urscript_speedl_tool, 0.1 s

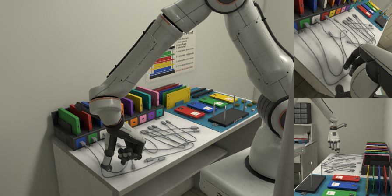R -114 539 815, -19 98 -11, 55 20 81, 34, tips 21 28 162, 22 105 164, 9 62 105, -14 57 94, -30 55 85. Base. Camera 572, -1 34 94, 100 2 0

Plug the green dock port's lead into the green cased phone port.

speedl(in_tool([0.095, 0.149, -0.070, -0.36, 0.06, 0.53]), a=5)
rq_move(220)
set_thumb([0.005, 0.033, 0.003])
set_index([0.005, -0.033, 0.001])
set_middle([0.000, 0.000, 0.000])
set_ring([0.000, 0.000, 0.000])
set_little([0.000, 0.000, 0.000])
set_base([0.000, 0.000, 0.00])
